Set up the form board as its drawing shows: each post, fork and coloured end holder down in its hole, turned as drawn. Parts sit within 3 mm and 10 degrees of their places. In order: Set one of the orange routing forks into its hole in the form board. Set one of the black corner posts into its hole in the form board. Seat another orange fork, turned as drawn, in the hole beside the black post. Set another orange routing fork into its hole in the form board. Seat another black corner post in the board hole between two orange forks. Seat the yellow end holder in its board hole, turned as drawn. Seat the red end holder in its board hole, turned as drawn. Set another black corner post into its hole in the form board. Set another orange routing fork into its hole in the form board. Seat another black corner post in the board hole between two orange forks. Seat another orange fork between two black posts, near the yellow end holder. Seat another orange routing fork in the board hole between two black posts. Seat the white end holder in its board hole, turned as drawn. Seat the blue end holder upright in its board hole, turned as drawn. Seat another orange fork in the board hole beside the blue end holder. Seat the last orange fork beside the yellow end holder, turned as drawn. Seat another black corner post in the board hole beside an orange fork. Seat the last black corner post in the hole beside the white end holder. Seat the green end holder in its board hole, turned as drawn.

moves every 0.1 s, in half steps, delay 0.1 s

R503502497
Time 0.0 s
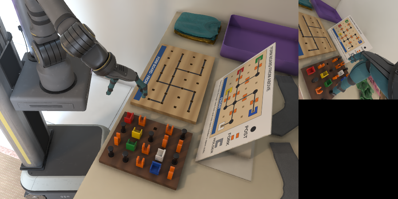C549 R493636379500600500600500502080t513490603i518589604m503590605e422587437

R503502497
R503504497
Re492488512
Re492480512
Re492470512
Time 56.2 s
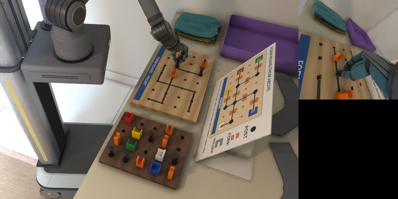C549 R544683471501600501591499542006t512530604i518550605m503548605e475584490

R501514499
R501516499
R501516499
R500516497
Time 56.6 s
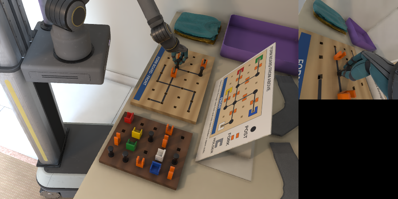C549 R544685471501600501591499542006t512530604i518550605m503548605e476586490

R500512497
hold
hold
hold
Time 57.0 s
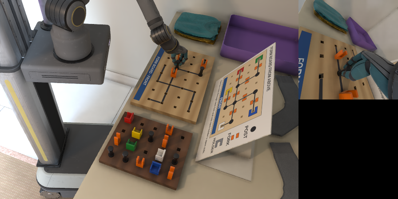C549 R544687471501600501591499542006t512530604i518549605m503548605e477587491

R501506499
R501508499
R501512499
R500512497
R500512497
hold
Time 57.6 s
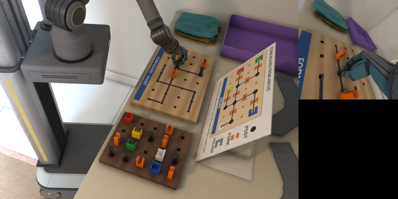C549 R544687471501600501591498542005t513530604i518549605m503547605e477588491

hold
R501502499500500500500
hold
hold
hold
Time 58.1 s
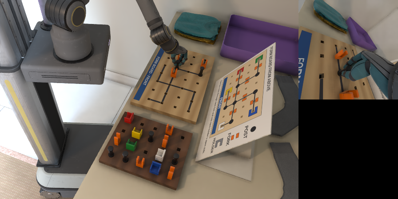C549 R544687471501600501591498542005t513530604i518549605m503547605e477588491

R500502497
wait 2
Rt501507498m500497498
hold
R501506499t500503499i500497499m500499499
R501510499t500501500i500501500m500500501
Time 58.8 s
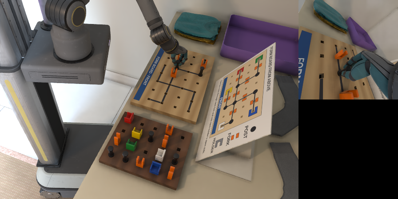C549 R544687471501600501591498542005t513530604i518549605m503547605e477588491

Rt500499500m500501501
R500510497t500499500i500502500m500502500
Rt500498500i500502500m500503500
Rt500497500i500504500m500504500
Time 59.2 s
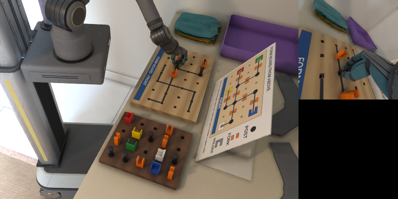C549 R544688471501600501591498542008t512529605i518551605m503548605e477588491

Rt500491500i500509500m500511500
R501502499i500507500m500509500
hold
Ri500501500
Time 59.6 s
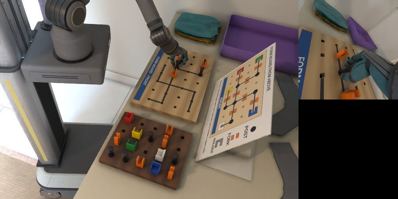C549 R544688471501600501591498542023t512522605i518558605m503557605e477589491

hold
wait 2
R500474497
R497448492500498500500t500498500i500502500m501502500
R486426465500488500500t500496500i500504500m501504500
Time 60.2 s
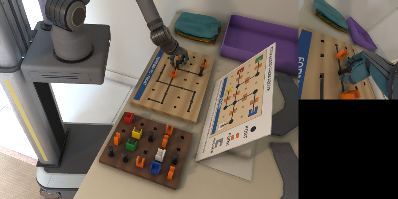C549 R544687471501600501591498542027t512520605i518559605m503559605e477588491

R469430430499480501500
R455450398500474503500
R446476379500472503500
R441494369501470501500
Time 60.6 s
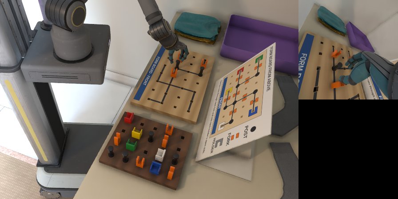C549 R540676462501600501587499550034t512516605i518563605m504563605e476579486

R441502366500470500500e560518450
R440502365500470500500e564524445
R440502368499470501500e564530437
R438502367499470501500e562530427
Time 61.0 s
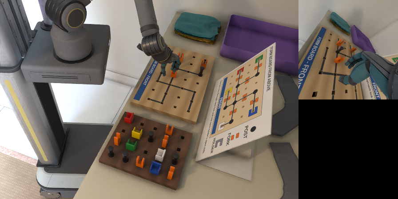C549 R530675441501600501577499564035t512516605i518563605m504563605e486581476

R438504367499470501500e558532417
R440504365499470501500e552534409
R440504365499470501500e544536405
R440504365499470501500e536538400
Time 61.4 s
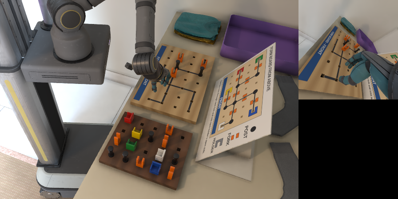C549 R520675420501600501565499576035t512516605i518563605m504563605e497587461

R440504368500470500500
R438506369501470501500e508516385
R441510375500472500500e491498380
R449512390499472501500e480488392
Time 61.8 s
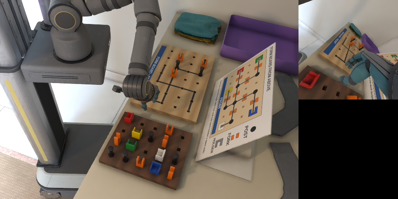C549 R510675399501600501551499586035t512516605i518563605m504563605e503593441

R461516412497472500500e478490417
R475516439499478501500e485496451
R484518461
R492514479
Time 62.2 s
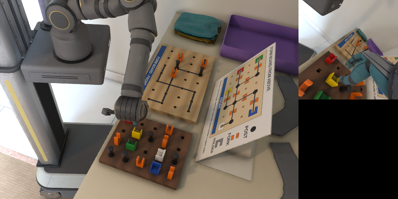C549 R502677383500600500537499593035t512516605i518563605m504563605e499593423

R497510489
hold
hold
hold
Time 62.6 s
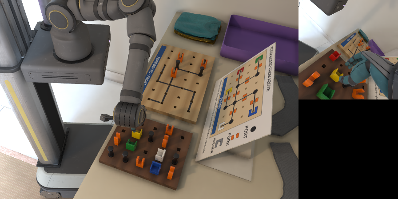C549 R501678381500600500535500594035t512516605i518563605m504563605e499594421

R500518497
R500534497500498500500
R501552496
R503560497
R503558497e500510492
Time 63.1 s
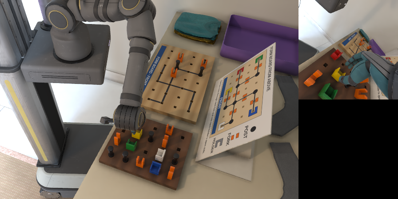C549 R501682381500600500534500594035t512516605i518563605m504563605e499597420

R503548497t501504500i500497500m500497500e495500490
R500534497t501506500i500495500m500495500e494492492
R501524496m500495500
Rt500505500i500495500m500495500
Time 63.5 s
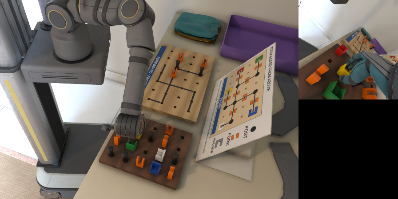C549 R501690380500600500534500594030t513518605i518561605m504561605e498599416

Rt500504500i500495500m500495500
Rt500499500i500495500m500495500
Rt500504499i500498499m500499499
Rt501510497i499496498m500498498
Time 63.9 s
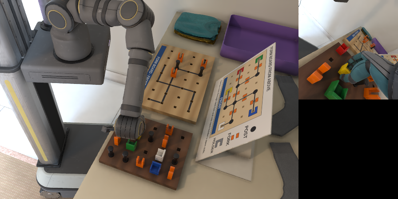C549 R501691380500600500534500594023t513520605i518556606m504556606e498599415

R500500497t501516496i499493498m500497498
R500480497t501514496
R501456499500504500500i500492498m500496499
R501440499500516500500m500495499
